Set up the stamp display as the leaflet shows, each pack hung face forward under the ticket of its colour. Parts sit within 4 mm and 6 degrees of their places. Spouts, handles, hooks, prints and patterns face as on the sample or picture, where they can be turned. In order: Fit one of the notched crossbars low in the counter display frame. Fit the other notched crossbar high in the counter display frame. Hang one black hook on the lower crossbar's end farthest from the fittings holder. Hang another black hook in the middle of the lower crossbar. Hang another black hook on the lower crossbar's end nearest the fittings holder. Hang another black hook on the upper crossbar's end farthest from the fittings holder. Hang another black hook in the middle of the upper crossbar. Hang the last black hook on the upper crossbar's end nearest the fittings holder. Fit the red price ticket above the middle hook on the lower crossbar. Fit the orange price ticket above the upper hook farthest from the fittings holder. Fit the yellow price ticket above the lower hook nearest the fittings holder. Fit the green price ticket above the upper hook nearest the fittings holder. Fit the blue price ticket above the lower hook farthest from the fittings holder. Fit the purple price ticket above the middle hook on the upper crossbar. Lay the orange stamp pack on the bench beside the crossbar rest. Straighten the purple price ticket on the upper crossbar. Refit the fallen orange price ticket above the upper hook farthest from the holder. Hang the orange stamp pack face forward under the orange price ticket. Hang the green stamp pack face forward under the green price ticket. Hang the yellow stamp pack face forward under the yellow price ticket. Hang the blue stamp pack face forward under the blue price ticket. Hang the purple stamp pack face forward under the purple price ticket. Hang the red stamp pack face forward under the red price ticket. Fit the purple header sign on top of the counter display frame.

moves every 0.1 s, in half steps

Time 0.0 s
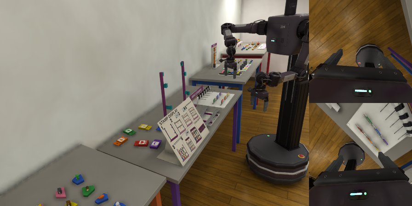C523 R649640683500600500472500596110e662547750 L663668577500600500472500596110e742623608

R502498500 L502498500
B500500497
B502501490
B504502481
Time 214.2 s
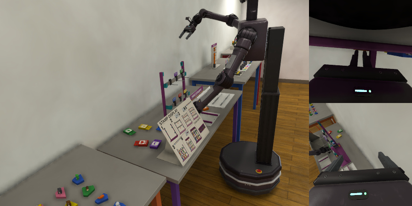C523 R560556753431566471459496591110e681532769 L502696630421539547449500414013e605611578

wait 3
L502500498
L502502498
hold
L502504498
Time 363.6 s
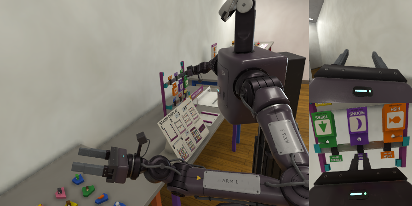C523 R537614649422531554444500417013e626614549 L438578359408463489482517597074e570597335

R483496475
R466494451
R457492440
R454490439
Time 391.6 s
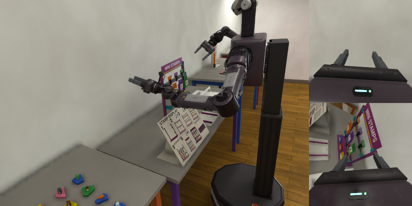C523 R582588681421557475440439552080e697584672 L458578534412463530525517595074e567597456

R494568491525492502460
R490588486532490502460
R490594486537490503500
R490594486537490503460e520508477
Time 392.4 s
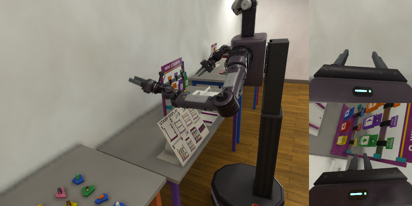C523 R576628675422562495437422504017e703592663 L458578534412463530525517595074e567597456

R492582480538490501500
R493578478536490500500
R494572477537490499500
R496566473537490499500
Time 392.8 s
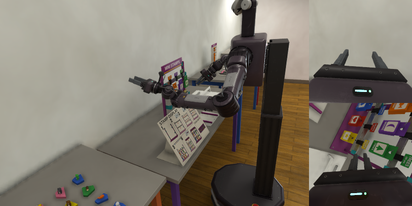C523 R574646670422563506438425477017e704593662 L458578534412463530525517595074e567597456

R497558469537490499500
R498550467537492496500
R499542470538492494500
R499534473536490493500
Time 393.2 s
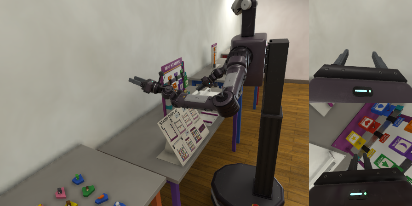C523 R573656664424562519437437454017e702596662 L458578534412463530525517595074e567597456

R498530474536490490500
R497526479536490490500
R495522482536488490500
R496518485535488487500
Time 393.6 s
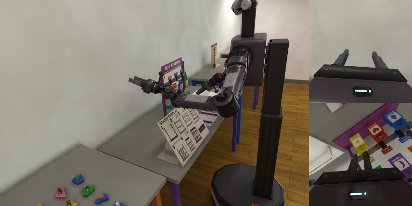C523 R572662659427562529438458434017e699604659 L458578534412463530525517595074e567597456

R496514488535490487500
R495510489535490487500
R494508491535490487500e469538489
R492508494533490486500e465538491
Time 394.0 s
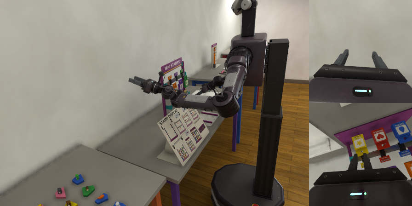C523 R571665657431560540440483422017e694613656 L458578534412463529525517595074e567597456

R488510499532490485500
R478518507524492490500
R469526518516496494500
R467530524
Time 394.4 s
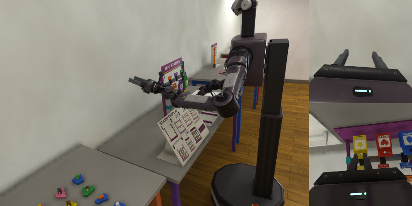C523 R565669659433558546443500418017e686621653 L458578534412463529525517595074e567597456

R470526523
R484514513
R497504505
hold
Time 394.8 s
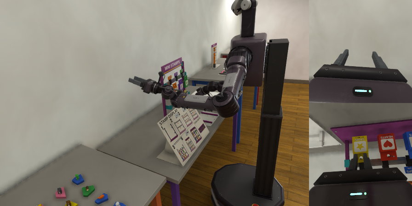C523 R561672662433558546443500418017e683623652 L458578534412463530525517595074e567597456

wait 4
R502500501
hold
hold
R502498501
hold
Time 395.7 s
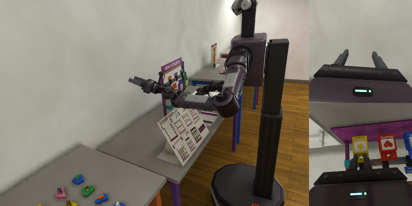C523 R561673662433558546443500418017e683623653 L458578534412463530525517595074e567597456

R498498503
R491498506
R489498509
R490498508
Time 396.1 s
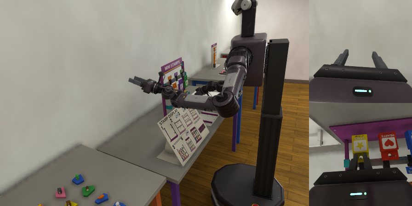C523 R559672663433558546443500418017e681623653 L458578534412463530525517595074e567597456

R494498506
R497498505
hold
R499500502
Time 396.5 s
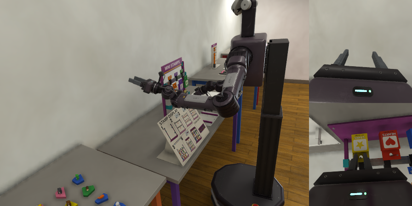C523 R558672664433558546443500418017e680624653 L458578534412463530525517595074e567597456

R509494494
R526482484
R539474471
R542468459
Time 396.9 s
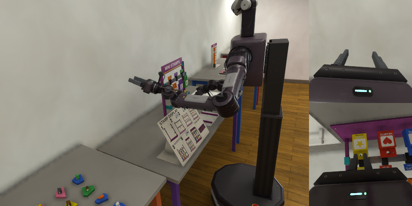C523 R561670662433558546443500418017e683622653 L457578534412463530525517595074e567597456

R524472446
R490486436
R465496430e444554450
R452502429e420546468
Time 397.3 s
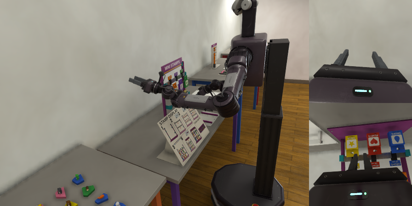C523 R562665647433558546443500418017e679628646 L458578534412463529525517595074e567597456

R450510445e416530492
R452520475e426512513
R456526501e448502520
R464528517
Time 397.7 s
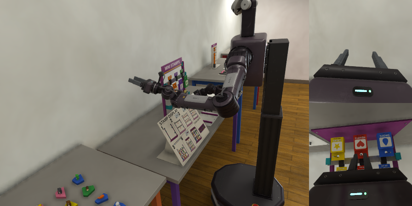C523 R550669640433558547443500418017e663632647 L457578534412463529525517595074e567597456

R479522517
hold
R502500501
hold
